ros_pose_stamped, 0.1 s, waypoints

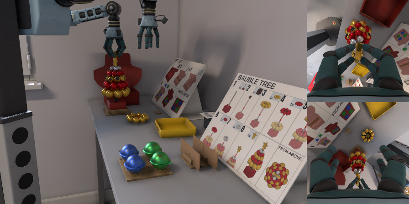R 497 -233 1112, 0 0 -100, -100 -9 0, 100, tips 19 -58 131, 19 58 131, -19 58 131, -19 -58 131. L 482 -40 1062, 0 0 -100, 95 -32 0, 15, tips 19 18 130, 19 -14 130, -19 -16 130, -19 14 130. Base. Camera -596 -904 1168, 83 49 -25, 51 -86 0
right_pose: {position: {x: 0.4968, y: -0.2330, z: 1.1121}, orientation: {x: -0.738, y: 0.674, z: 0.001, w: 0.001}}
right_gripper: {position: 0.0996}
right_thumb: {thumb_x: 0.0186, thumb_y: -0.0581, thumb_z: 0.1312}
right_index: {index_x: 0.0186, index_y: 0.0577, index_z: 0.1314}
right_middle: {middle_x: -0.0186, middle_y: 0.0576, middle_z: 0.1315}
right_ring: {ring_x: -0.0186, ring_y: -0.0576, ring_z: 0.1315}
left_pose: {position: {x: 0.4819, y: -0.0404, z: 1.0616}, orientation: {x: -0.814, y: -0.581, z: 0.002, w: 0.001}}
left_gripper: {position: 0.0150}
left_thumb: {thumb_x: 0.0187, thumb_y: 0.0175, thumb_z: 0.1300}
left_index: {index_x: 0.0186, index_y: -0.0137, index_z: 0.1302}
left_middle: {middle_x: -0.0186, middle_y: -0.0164, middle_z: 0.1302}
left_ring: {ring_x: -0.0186, ring_y: 0.0137, ring_z: 0.1297}
base: {forward: 0.0000, left: 0.0000, turn_left: 0.000}

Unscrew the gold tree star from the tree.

right_pose: {position: {x: 0.4966, y: -0.2320, z: 1.1130}, orientation: {x: -0.738, y: 0.675, z: 0.003, w: 0.003}}
right_gripper: {position: 0.0997}
right_thumb: {thumb_x: 0.0186, thumb_y: -0.0581, thumb_z: 0.1318}
right_index: {index_x: 0.0186, index_y: 0.0581, index_z: 0.1313}
right_middle: {middle_x: -0.0186, middle_y: 0.0580, middle_z: 0.1313}
right_ring: {ring_x: -0.0186, ring_y: -0.0580, ring_z: 0.1313}
left_pose: {position: {x: 0.4819, y: -0.0403, z: 1.0656}, orientation: {x: -0.815, y: -0.580, z: 0.002, w: 0.001}}
left_gripper: {position: 0.0147}
left_thumb: {thumb_x: 0.0187, thumb_y: 0.0174, thumb_z: 0.1299}
left_index: {index_x: 0.0186, index_y: -0.0139, index_z: 0.1302}
left_middle: {middle_x: -0.0186, middle_y: -0.0164, middle_z: 0.1301}
left_ring: {ring_x: -0.0186, ring_y: 0.0139, ring_z: 0.1297}
base: {forward: 0.0004, left: -0.0007, turn_left: 0.001}
